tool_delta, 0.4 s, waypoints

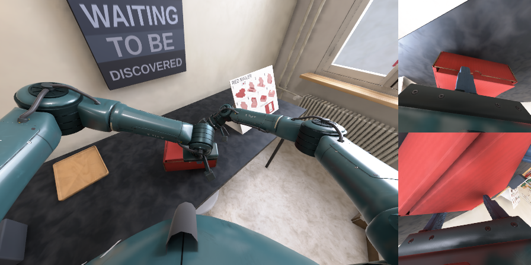R -36 448 442, -75 65 -13, -19 -40 -90, 83. L 1 435 315, -3 94 34, -100 0 -8, 0. Base. Camera 519, 0 67 74, 100 0 0

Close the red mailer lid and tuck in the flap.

R502499502500500498499 L501500473500500500500 B500500500
